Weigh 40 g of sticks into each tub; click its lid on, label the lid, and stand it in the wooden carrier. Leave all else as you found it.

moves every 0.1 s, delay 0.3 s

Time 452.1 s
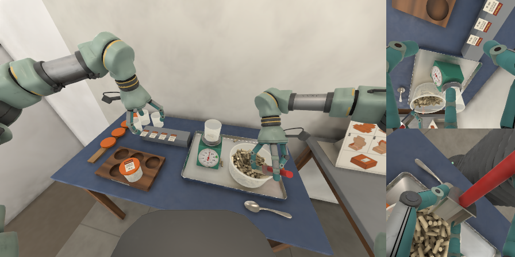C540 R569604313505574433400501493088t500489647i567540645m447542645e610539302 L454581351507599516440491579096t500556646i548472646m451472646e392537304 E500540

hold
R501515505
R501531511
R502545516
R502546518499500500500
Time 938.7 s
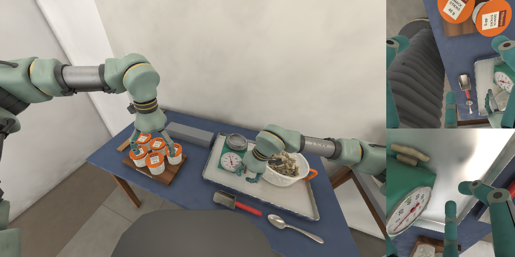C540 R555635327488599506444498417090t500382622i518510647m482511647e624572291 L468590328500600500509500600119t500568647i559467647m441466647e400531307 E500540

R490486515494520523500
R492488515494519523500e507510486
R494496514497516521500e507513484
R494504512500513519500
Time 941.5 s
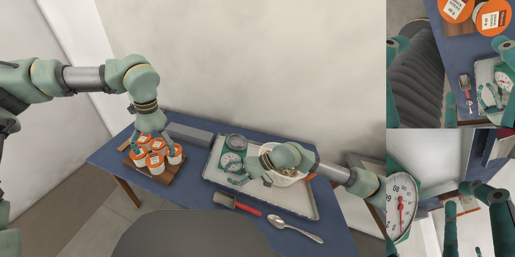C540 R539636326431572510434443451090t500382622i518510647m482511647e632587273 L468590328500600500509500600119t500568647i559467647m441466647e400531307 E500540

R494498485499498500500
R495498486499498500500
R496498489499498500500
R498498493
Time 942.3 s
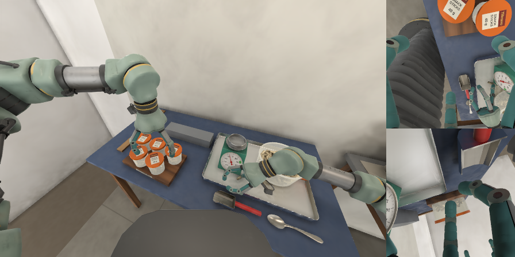C540 R537635318431572506436442449090t500382622i518510647m482511647e633587271 L468590328500600500509500600119t500568647i559467647m441466647e400531307 E500540

R510486505502495491500
R513497508504491482500
R515506511505487475500
R516509512505486472500
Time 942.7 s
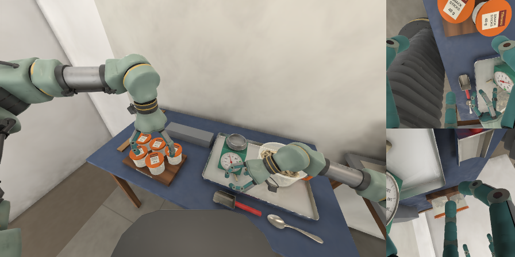C540 R539629318431572505436442449090t500382622i518510647m482511647e634584270 L468590328500600500509500600119t500568647i559467647m441466647e400531307 E500540

R516510513505485472500
R516510512505485472500
R516510511506486472500e478482536
R516510511506486472500
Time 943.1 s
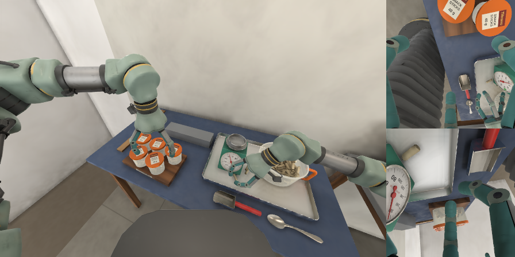C540 R544631321449586502431461439090t500383622i518510647m482511647e631580278 L468590328500600500509500600119t500568647i559467647m441466647e400531307 E500540

R516510511506486472500
R515510511505486473500
R511506507504490480500
hold
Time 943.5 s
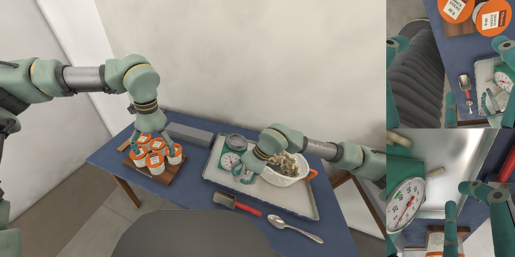C540 R551635325479598502435487425090t500383622i518510647m482511647e624575290 L468590328500600500509500600119t500568647i559467647m441466647e400531307 E500540

hold
hold
hold
R492494482493499505500
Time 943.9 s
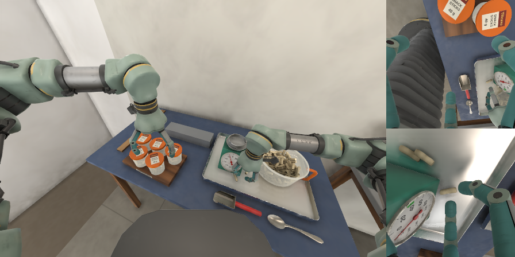C540 R556638329504600505444507417090t500383622i518510647m482511647e618570298 L468590328500600500509500600119t500568647i559467647m441466647e401531307 E500540

R486489465487498510500
R481484451482497514500
R480484450482497514500
R479489459483497513500
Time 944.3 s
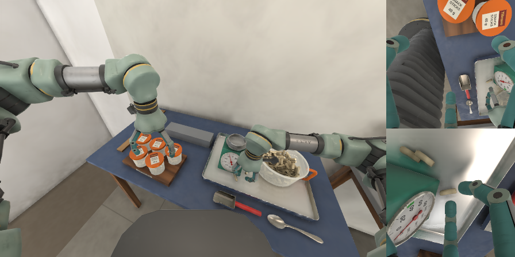C540 R556638328504600504444506417090t500383622i518510647m482511647e618570298 L468590328500600500509500600119t500568647i559467647m441466647e400531307 E500540

R477496471484497512500
R476501481484497511500
R475503486485497511500
R475504493488497509500
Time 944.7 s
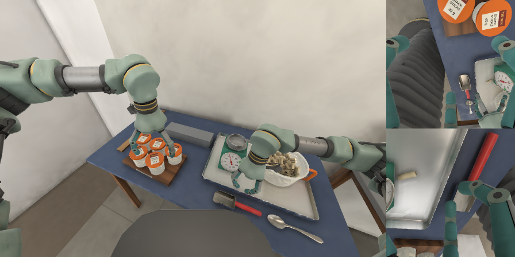C540 R549633311488598484448480417090t500383622i518510647m482511647e621573295 L468590328500600500509500600119t500568647i559467647m441466647e400531307 E500540

R475504501492498507500
R475504507494498505500
R476504509495498505500
R482506507
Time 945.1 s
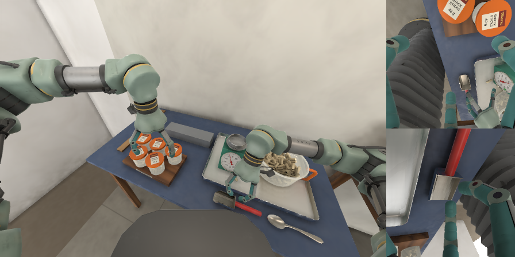C540 R540634305477591466455460420090t500383622i518510647m482511647e618578296 L468590328500600500509500600119t500568647i559467647m441466647e400531307 E500540

R490508503498500502500
R496509501
R500509499
R503506498
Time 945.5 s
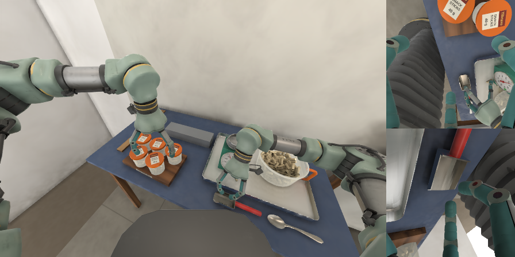C540 R532635308473587460460452422090t500383622i518510647m482511647e612582301 L468590328500600500509500600119t500568647i559467647m441466647e400531307 E500540

R507503496
R510500495
R511499494
R511498494
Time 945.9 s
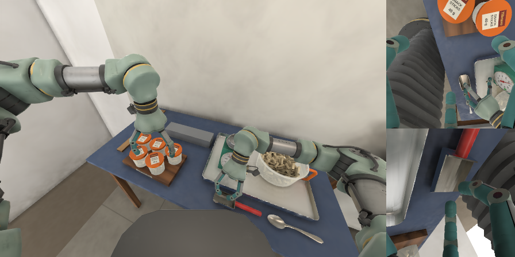C540 R532639308472587459460451423090t500383622i518510647m482511647e611584301 L468590328500600500509500600119t500568647i559467647m441466647e400531307 E500540

R511498493
R511499494
R511499494
R511499494
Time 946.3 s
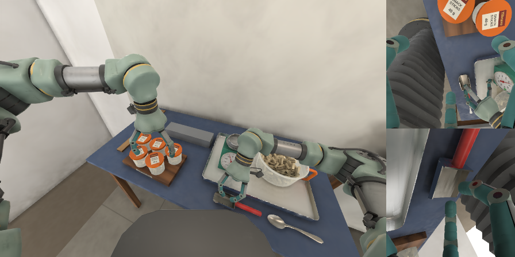C540 R535639307472587459460451423090t500383622i518510647m482511647e614583299 L468590328500600500509500600119t500568647i559467647m441466647e400531307 E500540

R510497494
R506490496
R503482499501500499500
R510482499506501496500
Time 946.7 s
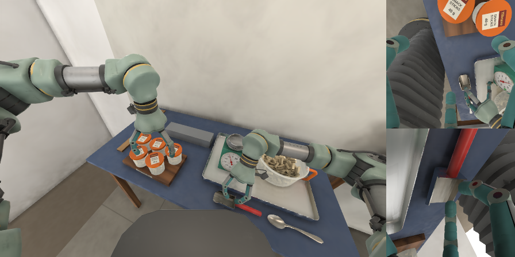C540 R539639305472587460460451423090t500383622i518510647m482511647e617583296 L468590328500600500509500600119t500568647i559467647m441466647e400531307 E500540

R520489499511502491500
R525497510517502487500
R524502526520502485500
R521504539522502485500
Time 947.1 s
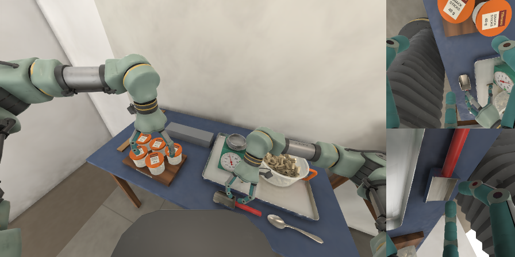C540 R541635305473588461459453422090t500383622i518510647m482511647e619580294 L468590328500600500509500600119t500568647i559467647m441466647e400531307 E500540

R519505544522502484500
R519505545523502484500
R517504542522501485500
R513502529516500489500
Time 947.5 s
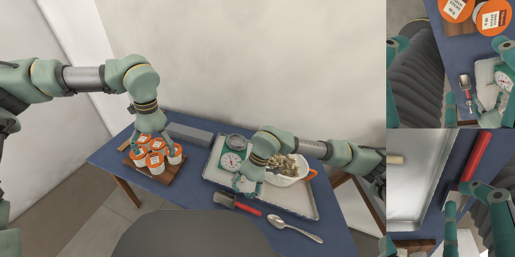C540 R550635312487597482451477416090t500383622i518510647m482511647e621574294 L468590328500600500509500600119t500568647i559467647m441466647e400531307 E500540

R507501514
Re498496503
hold
hold
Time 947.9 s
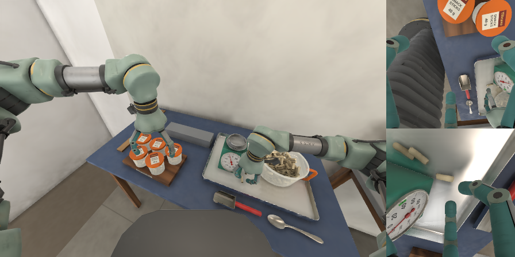C540 R557638327504600506449507414090t500383622i518510647m482511647e619571297 L468590328500600500509500600119t500568647i559467647m441466647e400531307 E500540

hold
R500509501501500500500
R502519503503499501500
R502523503
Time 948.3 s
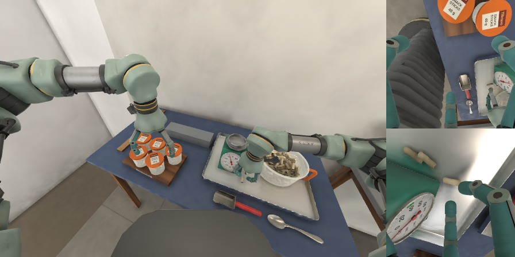C540 R557638328505599508449510415090t500383622i518510647m482511647e619570297 L468590328500600500509500600119t500568647i559467647m441466647e400531307 E500540

R502518502
R501512500501499500500
R500509499
R499506499
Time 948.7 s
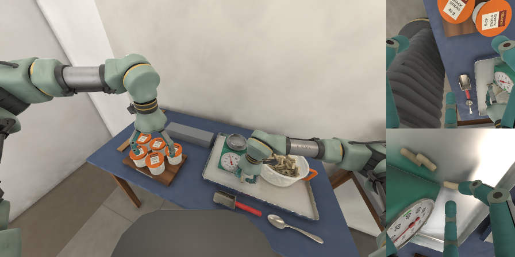C540 R558642329505599510450511414090t500383622i518510647m482511647e619573296 L468590328500600500509500600119t500568647i559467647m441466647e400531307 E500540

hold
hold
hold
Ri492495500m508495500
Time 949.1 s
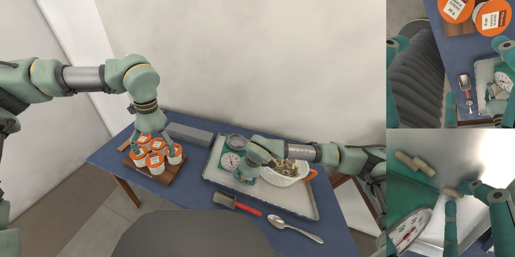C540 R558647330505599511450512414090t500383622i518510647m482511647e619575296 L468590328500600500509500600119t500568647i559467647m441466647e400531307 E500540

Ri492495501m508495501
Ri491495500m508495500
Ri493496499m507496499
hold
hold
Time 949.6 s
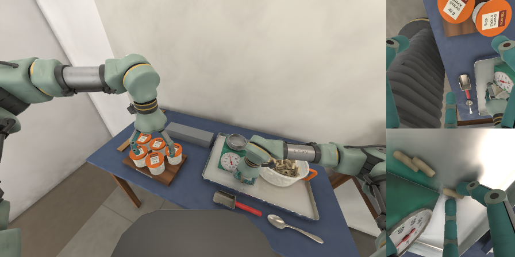C540 R558647330505599511450512414083t500383622i514508647m486508647e619576296 L468590328500600500509500600119t500568647i559467647m441466647e400531307 E500540

hold
hold
R500499499
hold
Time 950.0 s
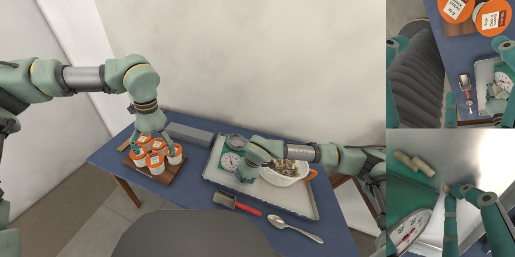C540 R558647330505599511450512414075t500383622i508504647m492505647e619576296 L468590328500600500509500600119t500568647i559467647m441466647e400531307 E500540

hold
hold
hold
R500499499
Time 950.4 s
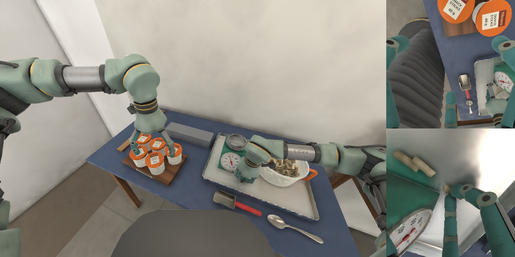C540 R558647330505599511450512414074t500383622i508504647m492504647e619576296 L468590328500600500509500600119t500568647i559467647m441466647e400531307 E500540

hold
hold
hold
hold
hold
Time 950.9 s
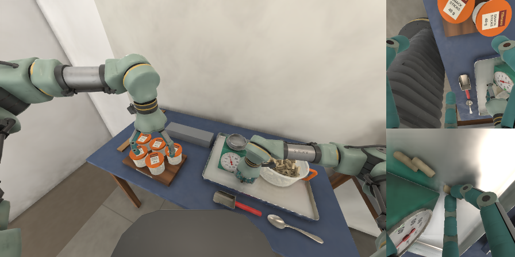C540 R558647330505599511450512414074t500383622i508504647m492504647e619576296 L468590328500600500509500600119t500568647i559467647m441466647e400531307 E500540

hold
R500499499
hold
hold
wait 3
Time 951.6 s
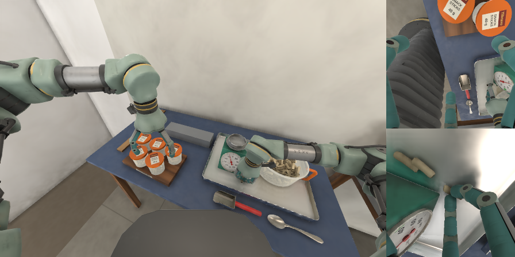C540 R558647330505599511450512414074t500383622i508504647m492504647e619576296 L468590328500600500509500600119t500568647i559467647m441466647e400531307 E500540

hold
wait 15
R500500499
R500501499
hold
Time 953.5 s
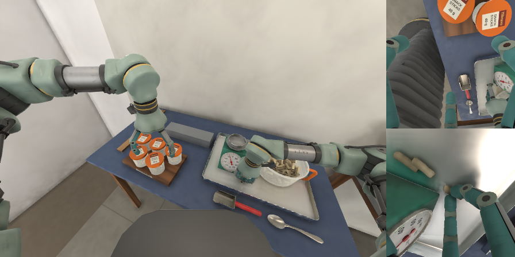C540 R558647330505599511450512414074t500383622i508504647m492504647e619576296 L468590328500600500509500600119t500568647i559467647m441466647e400531307 E500540

hold
R499496499
R499493499m501500500
R499488498
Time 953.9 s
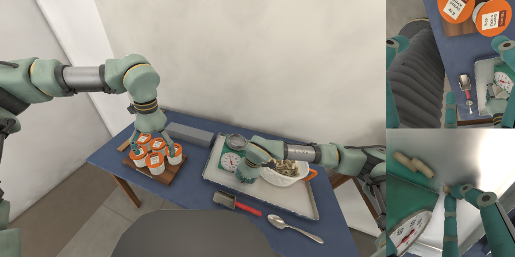C540 R558648330504599511450512414074t500383622i508504647m492504647e619576296 L468590328500600500509500600119t500568647i559467647m441466647e400531307 E500540

R500485497
R500480495
R500474494
R500462494
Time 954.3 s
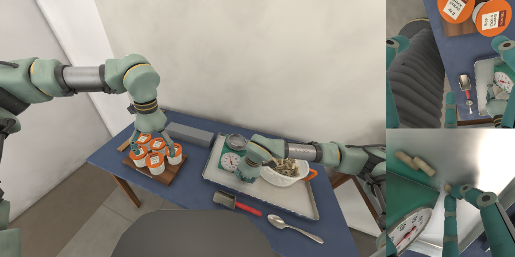C540 R558645329505599511450512414074t500383622i508504647m492504647e619575296 L468590328500600500509500600119t500568647i559467647m441466647e400531307 E500540

R501451494
R504444495
R509443496
R522450500500500499500
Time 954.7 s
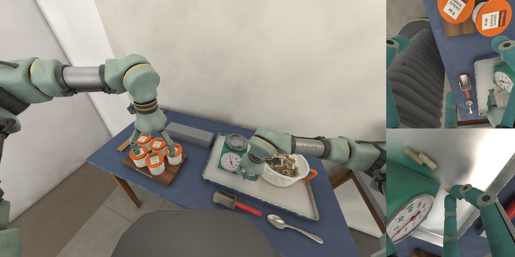C540 R558636328504599511450512414074t500383622i508504647m492504647e620571295 L468590328500600500509500600119t500568647i559467647m441466647e400531307 E500540

R536461505
R549476509501500498500
R556488512
R559496513502500498500
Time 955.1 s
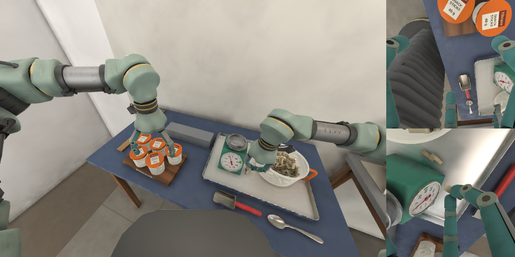C540 R563618327505599512450513414074t500383622i508504647m492504647e623560293 L468590328500600500509500600119t500568647i559467647m441466647e400531307 E500540

R559500514502501498500
R555507513502500497500
R549516511502500497500
R534527507
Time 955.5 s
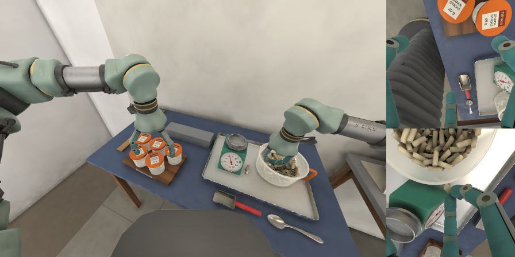C540 R581614332506599513451514414074t500383622i508504647m492504647e631557281 L468590328500600500509500600119t500568647i559467647m441466647e400531307 E500540

R520535503e504511494
R508540501
R502540500
R499528499
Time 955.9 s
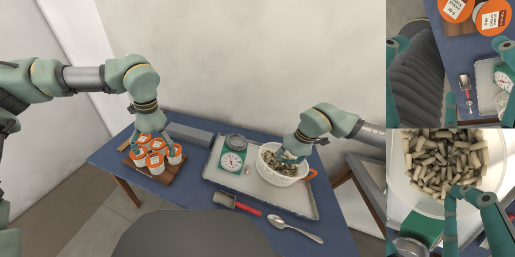C540 R597620336509599514451517414074t500383622i508504647m492504647e636559273 L468590328500600500509500600119t500568647i559467647m441466647e400531307 E500540

R499514499
hold
hold
hold
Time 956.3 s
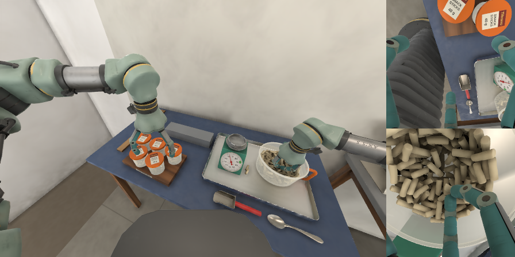C540 R599632336509599514451517414074t500383622i508504647m492504647e636563272 L467590328500600500509500600119t500568647i559467647m441466647e400531307 E500540

hold
hold
R498498499
hold
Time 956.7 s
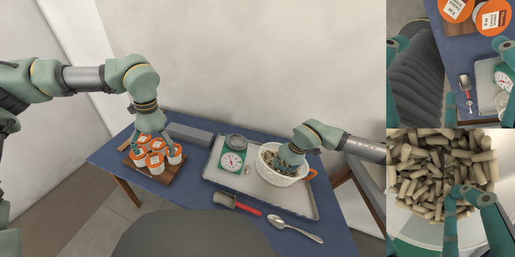C540 R599633336509598515451517415074t500383622i508504647m492504647e636564272 L468590328500600500509500600119t500568647i559467647m441466647e400531307 E500540

hold
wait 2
R499498499
Ri508505500m492505500
hold
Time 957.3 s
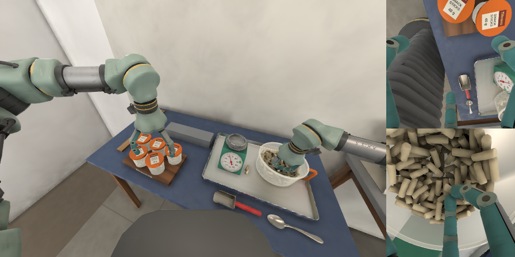C540 R598633336509598515451517415074t500383622i508504647m492504647e636564272 L468590328500600500509500600119t500568647i559467647m441466647e400531307 E500540

Ri508505500m492505500
Ri506504500m494504500
hold
Rm498501500
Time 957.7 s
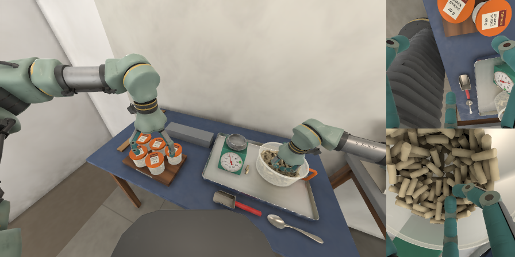C540 R598633336509598515451517415081t500383622i512507647m488507647e636564272 L468590328500600500509500600119t500568647i559467647m441466647e400531307 E500540

hold
hold
hold
hold
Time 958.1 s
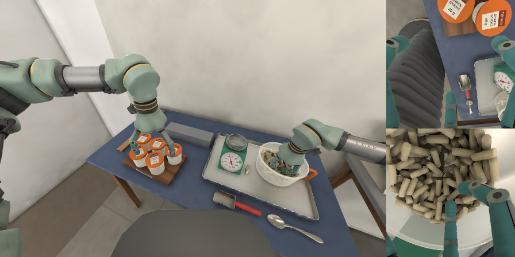C540 R598633336509598515451517415090t500383622i518510647m482510647e636564272 L468590328500600500509500600119t500568647i559467647m441466647e400531307 E500540

R499479499
R498461499
R492447499500502502500
R483450497499504506500
R470461495498509513500
R459475493498513520500
R450486492497517525500
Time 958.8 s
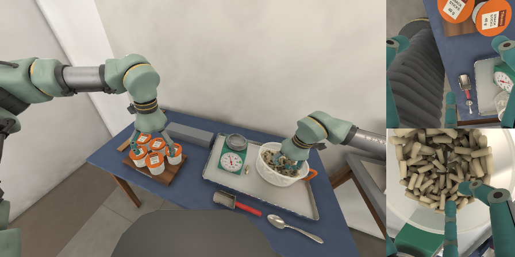C540 R598624336509598515450517415090t500383622i518510647m482510647e637560272 L467590328500600500509500600119t500568647i559467647m441466647e400531307 E500540

R446492491497518527500
R444493491497519528500e499510502
R443494491497518528500
R442494490497518528500
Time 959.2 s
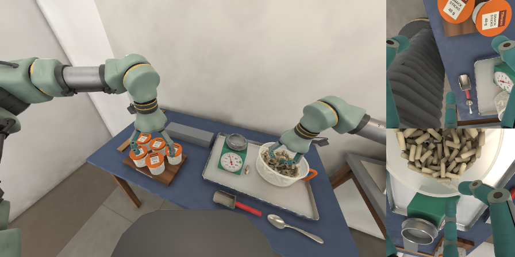C540 R586613334491599513438505422090t500383622i518510647m482510647e636559273 L468590328500600500509500600119t500568647i559467647m441466647e400531307 E500540

R442494490497518528500
R442494490497519527500
R446497491497518526500
R462512494498513519500
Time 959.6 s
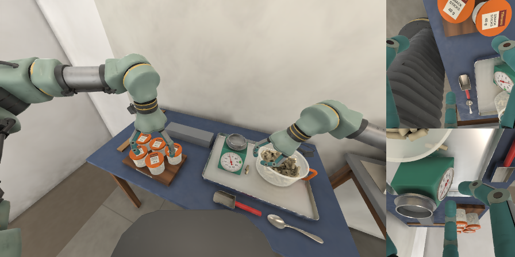C540 R566611332463592514425479437090t500383622i518511647m482510647e636563273 L468590328500600500509500600119t500568647i559467647m441466647e400531307 E500540

R481529498
R496543501
R502547502
R503548502
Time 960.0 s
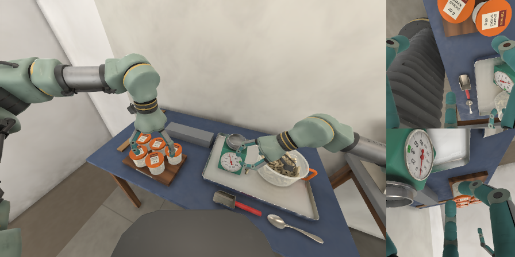C540 R547611329441578521423455454090t500383622i518511647m482510647e636569272 L468590328500600500509500600119t500568647i559467647m441466647e400531307 E500540

R503545502
R502536501
R502524501
R502514501e498503503
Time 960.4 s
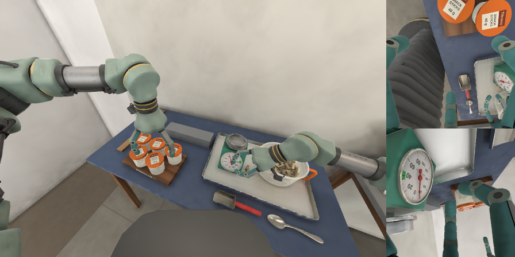C540 R546626330439576522424452456090t500383622i518511647m482510647e636576271 L468590328500600500509500600119t500568647i559467647m441466647e400531307 E500540

R501510501
R498505502500499501500
R496500503500499502500
R494496504499498503500
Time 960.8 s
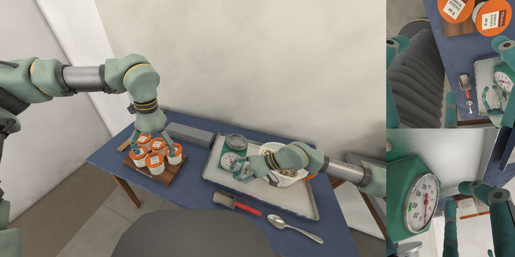C540 R547637331439576522424452456090t500383622i518511647m482510647e635580271 L468590328500600500509500600119t500568647i559467647m441466647e400531307 E500540

R494495504499498504500
R493495504499498504500
R493495503499498504500
R493495504499498504500
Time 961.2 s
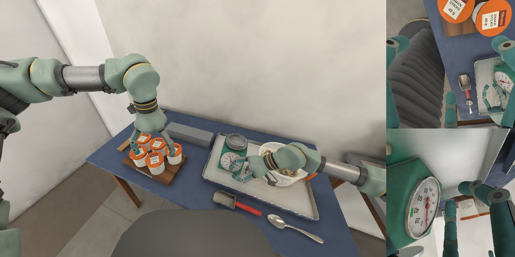C540 R547638332438575521425451455090t500383622i518511647m482510647e634580272 L468590328500600500509500600119t500568647i559467647m441466647e400531307 E500540

R494495504499498504500
hold
hold
hold
